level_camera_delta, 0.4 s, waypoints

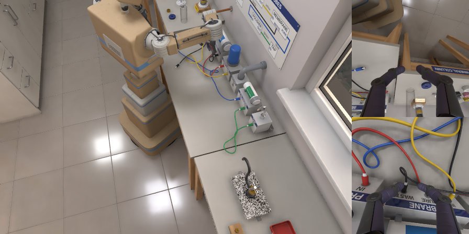R 176 1241 1300, 11 99 8, -45 -2 89, 30, tips 0 -23 146, 0 23 147. L -280 1202 1581, 26 95 19, -48 -4 88, 24, tips 0 21 146, 0 -19 146. Base. Camera 1328, -5 85 52, 100 6 0

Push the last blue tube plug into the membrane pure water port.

R428489528513443483489t500506499i500490498 L500500500500500500501t500500500i500500500 B500500500
